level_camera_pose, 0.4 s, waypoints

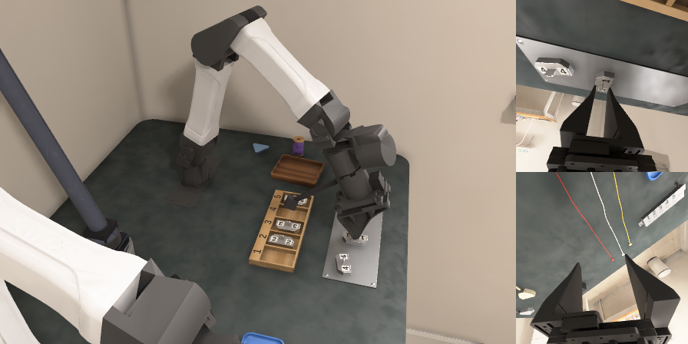R -28 577 263, 33 94 -3, 68 -22 70, 75. L 197 662 711, 46 87 -15, 25 3 97, 21. Camera 691, 0 59 81, 100 0 0
R493644316533594497568478570075 L549666428546587485525503597021

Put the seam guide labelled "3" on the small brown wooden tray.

L536653431546587486525502597021
